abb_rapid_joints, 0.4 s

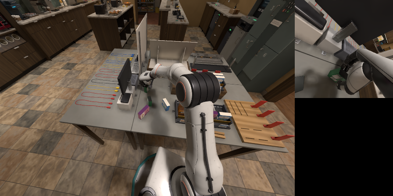R joints -35 37 85 33 31 -94, 634 478 55, 28 -3 -96, 12 99 0, 45, tips 21 33 177, 33 99 178, 9 99 178, -14 57 94, -30 55 85. Torso joints 447. Base. Camera 11 190 712, 58 26 -77, 41 -91 0
MoveAbsJ [-34.8,37.4,84.9,33.3,31.2,-94.1], vmax, fine, tool0;
g_MoveTo 44.9;
Set_thumb [21.4,33.2,176.8];
Set_index [33.2,99.3,177.8];
Set_middle [9.1,99.5,177.9];
Set_ring [-14.1,56.9,93.8];
Set_little [-30.4,55.5,84.5];
Set_torso [447.1];
Set_base [0.0,0.0,0.0];

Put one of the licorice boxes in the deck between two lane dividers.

MoveAbsJ [-34.8,37.3,85.1,33.7,31.0,-94.6], vmax, fine, tool0;
g_MoveTo 36.3;
Set_thumb [21.4,39.2,176.8];
Set_index [33.2,95.3,177.8];
Set_middle [9.1,94.4,177.9];
Set_ring [-14.0,57.0,94.1];
Set_little [-30.3,55.5,84.1];
Set_base [0.0,0.2,0.0];
